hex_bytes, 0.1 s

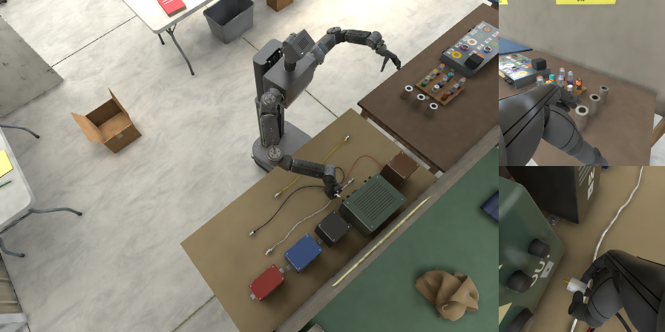R 330 1630 542, 71 70 3, -60 62 -51, 5, tips 15 27 90, 15 50 92, 5 37 53, -8 36 47, -18 35 43. L 688 1454 1250, 5 71 -71, -100 0 -7, 81, tips 13 10 103, 18 -89 104, 3 -89 105, -11 -90 102, -24 -88 86. Base. Camera 1674, -9 91 41, 99 10 0

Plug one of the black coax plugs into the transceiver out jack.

81B81382380A80480CFFF800800800800800800800800800800800800800800800800800800800800800000800800800800800800800800800800800800800800800800800800
